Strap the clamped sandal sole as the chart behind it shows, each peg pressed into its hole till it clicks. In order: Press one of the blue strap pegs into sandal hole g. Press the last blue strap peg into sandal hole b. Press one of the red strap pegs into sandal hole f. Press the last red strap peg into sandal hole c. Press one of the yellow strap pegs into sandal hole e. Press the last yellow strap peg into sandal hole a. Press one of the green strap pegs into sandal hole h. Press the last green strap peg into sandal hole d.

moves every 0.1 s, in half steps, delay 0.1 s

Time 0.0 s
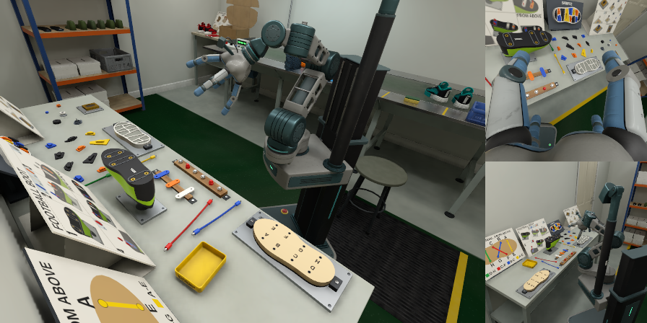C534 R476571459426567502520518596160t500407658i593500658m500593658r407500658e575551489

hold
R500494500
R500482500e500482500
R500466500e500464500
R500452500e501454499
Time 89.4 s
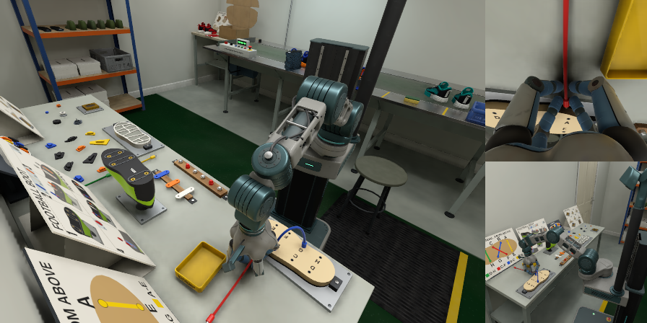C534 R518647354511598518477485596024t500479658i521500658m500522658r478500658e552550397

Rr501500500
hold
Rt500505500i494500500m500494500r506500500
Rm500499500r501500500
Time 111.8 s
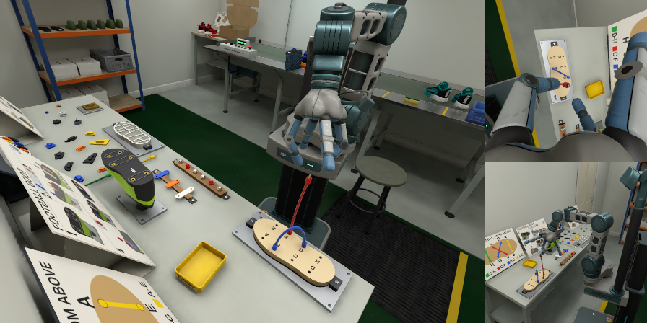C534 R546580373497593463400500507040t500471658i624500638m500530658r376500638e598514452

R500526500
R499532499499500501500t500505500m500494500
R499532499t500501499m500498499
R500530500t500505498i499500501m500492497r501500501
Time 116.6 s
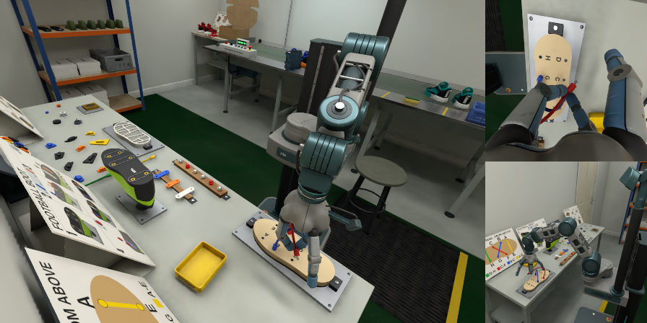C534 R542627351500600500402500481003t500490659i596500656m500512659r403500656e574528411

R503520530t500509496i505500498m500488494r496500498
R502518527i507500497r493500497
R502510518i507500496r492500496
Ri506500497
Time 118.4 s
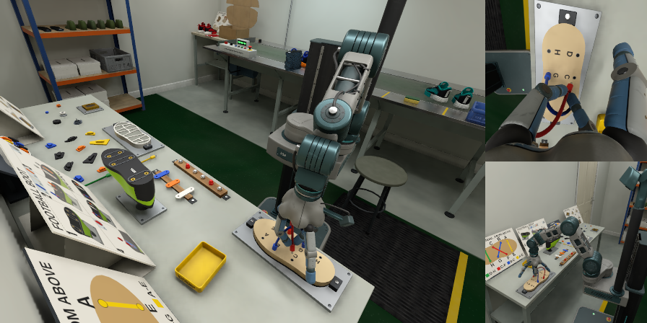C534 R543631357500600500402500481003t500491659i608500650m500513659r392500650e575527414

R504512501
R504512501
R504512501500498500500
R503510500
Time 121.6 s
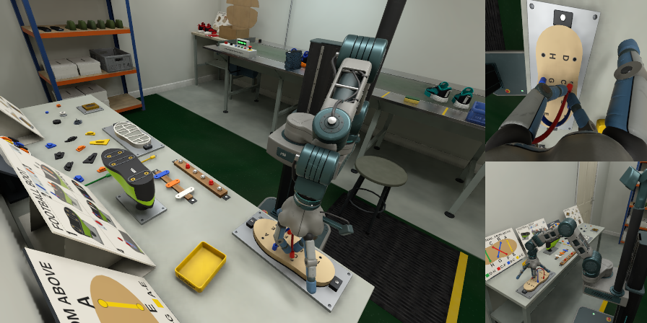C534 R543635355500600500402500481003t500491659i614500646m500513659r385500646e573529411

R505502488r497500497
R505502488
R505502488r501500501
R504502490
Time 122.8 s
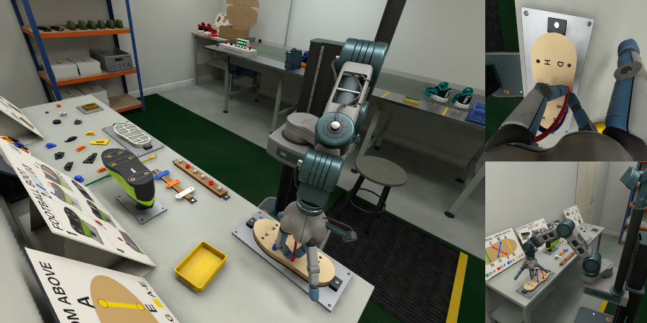C534 R543636351500600500402500481003t500491659i614500646m500513659r382500644e573531408

R502520504
hold
R503520503
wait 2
R503516503
R503512503i498500502r501500501
R502506504i496500503r502500502
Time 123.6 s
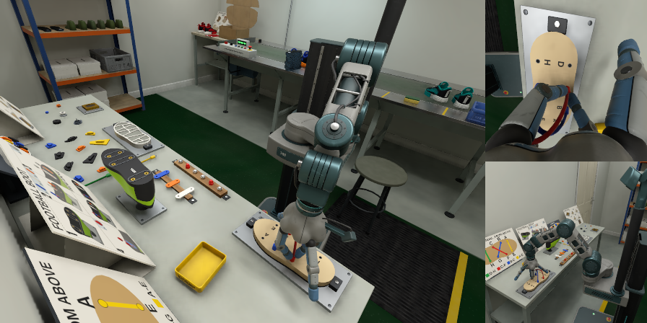C534 R543637352500600499402499481003t500491659i614500646m500513659r382500643e573531408

R502502504i494500504r503500503
R502498504t500507496m500488494
R502494504i496500502m500489495
Rt500506497i499500500m500490496
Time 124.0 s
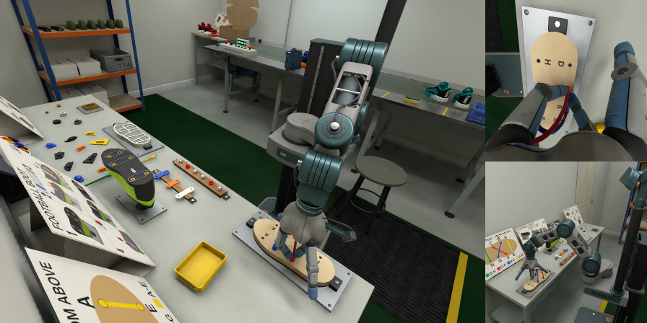C534 R543636352500600500402500481003t500491659i609500650m500513659r385500646e573531409

Ri501500499r499500499
Rt500502498i506500497m500495497r497500498
Rt500494498i509500494m500503497r494500495
Rt500489498i512500491m500508498r492500493
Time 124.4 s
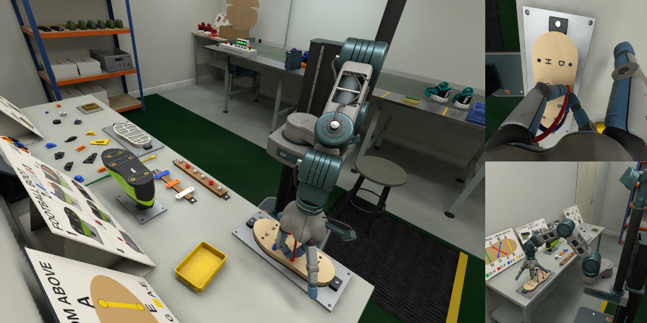C534 R543636352500600500402500481003t500490659i610500649m500513659r384500645e573530409

R503498503t500489499i509500492m500509498r495500495
Ri507500494m500507500r496500496
Ri505500496m500503500
hold
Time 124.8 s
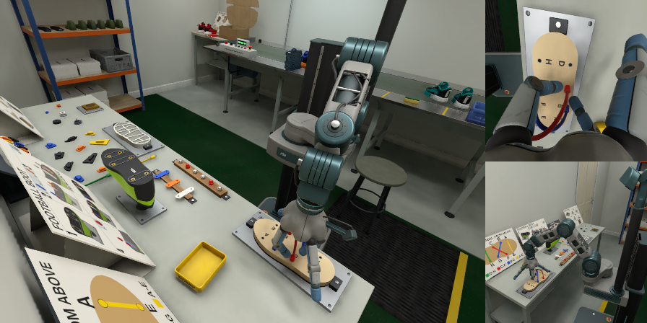C534 R544636352500600500402500481024t500478657i622500640m500521657r377500639e573530409

hold
hold
R501484501
R501464501e497508494
R502442504
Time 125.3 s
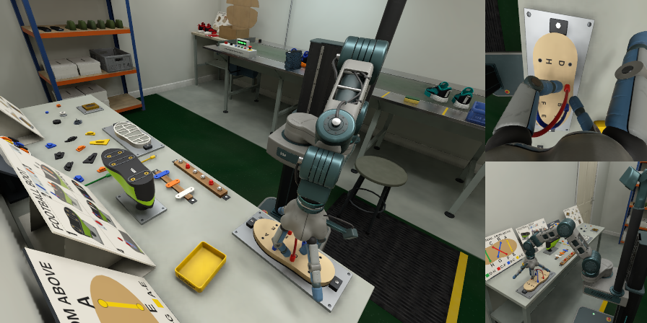C534 R544633352500600500402500481024t500478657i624500638m500522657r376500638e573530409

R503428506
R501418501
R501416501
R503430503
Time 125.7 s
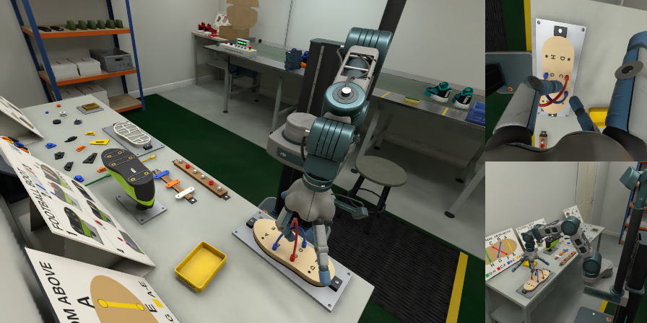C534 R544617352500600499402500481024t500478657i624500638m500522657r376500638e576526415

R503454503
R500478503
hold
hold
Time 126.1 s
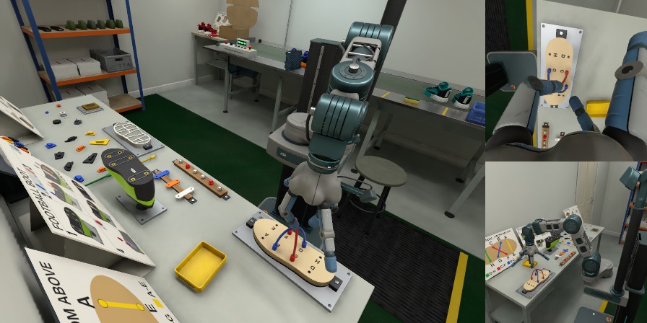C534 R543608352500600500402500481024t500478657i624500638m500522657r376500638e577523417

hold
Rt500497501i498500501m500504501r501500501
Rt500480506i491500507m500521506r508500507
Rt500456507i481500514m500546507r519500514
Rt500440500i475500516m500559501r526500517
Rt500452494i477500513m500553494r523500513
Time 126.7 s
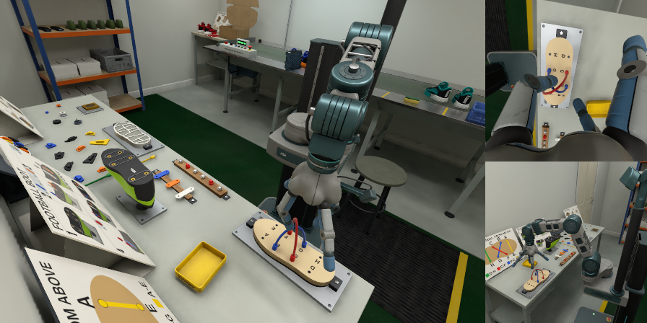C534 R544608352500600500402500481064t500457664i616500644m500541663r383500644e577523417

Rt500471493
Ri493500503
hold
hold
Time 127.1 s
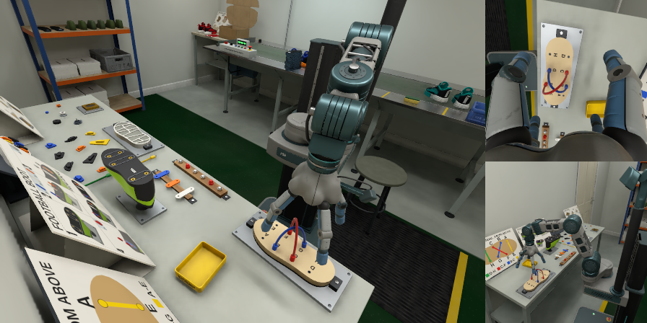C534 R544608352500600500402500481160t500409658i595500657m500590658r405500657e577523417

Rm500501500 B504500500
B515500500
B525500500
B526500500
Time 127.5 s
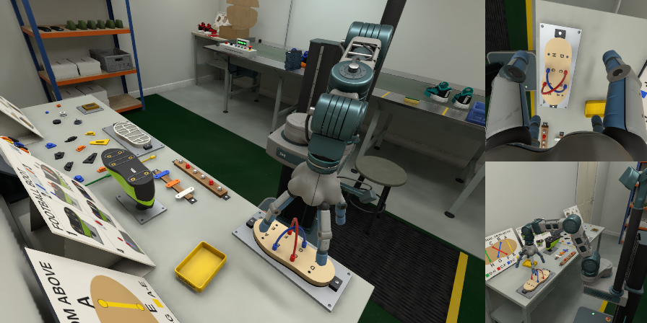C534 R542608350500600500402500481160t500407658i594500657m500594657r406500657e576523415

B516500500
hold
hold
hold
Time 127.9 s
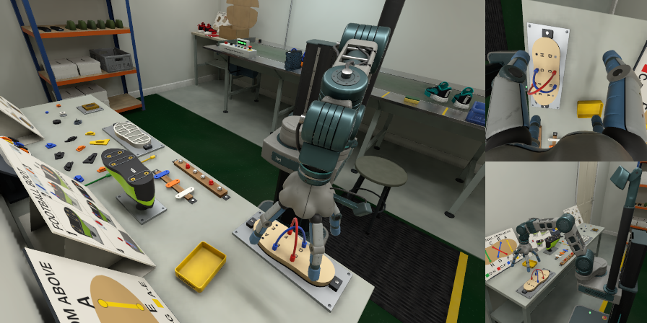C534 R538608343500600500402500481160t500407658i594500657m500594657r406500657e571523409

hold
R503500503
hold
hold
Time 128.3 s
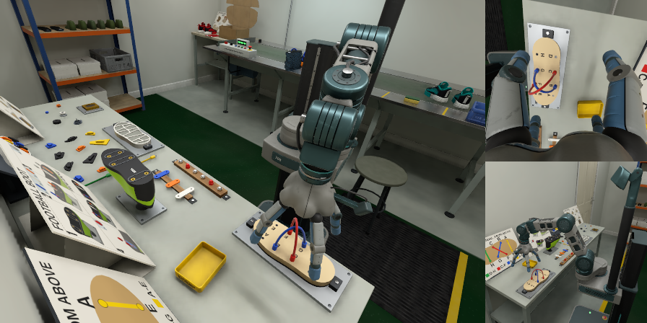C534 R538608343500600500402500481160t500407658i594500657m500594657r406500657e571523409

hold
hold
R489502515500504500500t500508500i491500500m500491500r509500500
R476504526503510500500t500512500i487500500m500488500r513500500
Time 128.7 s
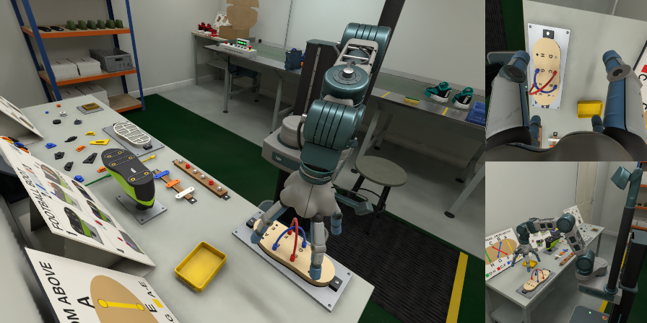C534 R538608343500600500402500481160t500407658i594500657m500594657r406500657e571523409

R456506544504518498500t500511500i488500500m500489500r512500500
R443510559504524498500t500511500i489500500m500489500r511500500
R432510571504528498500t500511500i488500500m500489500r512500500
R425510575506530500500t500511500i488500500m500489500r512500500
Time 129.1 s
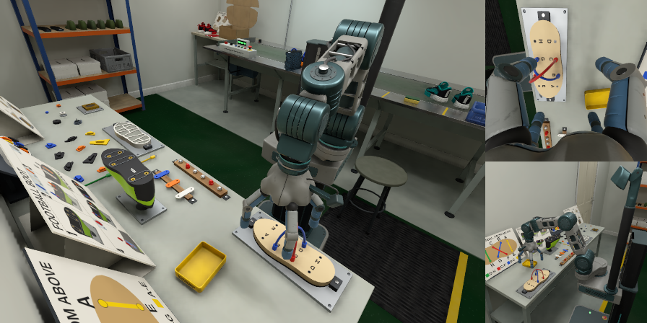C534 R528609354501600502400501496137t500423658i578500658m500579658r422500658e568522412

R424510577507530498500t500511500i488500500m500489500r512500500
R425510575507530498500t500511500i488500500m500489500r512500500
R424512577507532498500t500511500i488500500m500489500r512500500
R424512577507532498500t500511500i488500500m500489500r512500500
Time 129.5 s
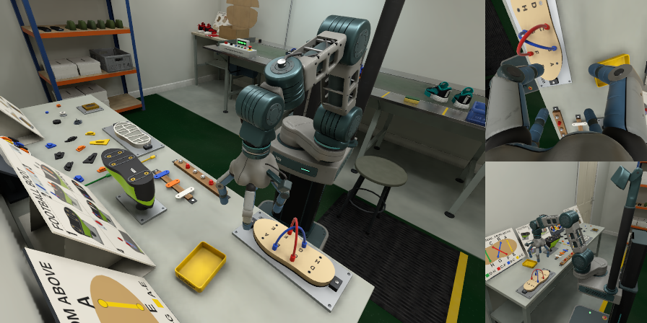C534 R511611370503600506402502519110t500437658i564500658m500566658r436500658e561521415

R424510577507530498500t500511500i488500500m500489500r512500500
R424510577508530500500t500512500i488500500m500489500r512500500e439520490
R424510577507530501500t500512500i488500500m500488500r512500500e434524488
R424510574507530501500t500513500i488500500m500488500r512500500
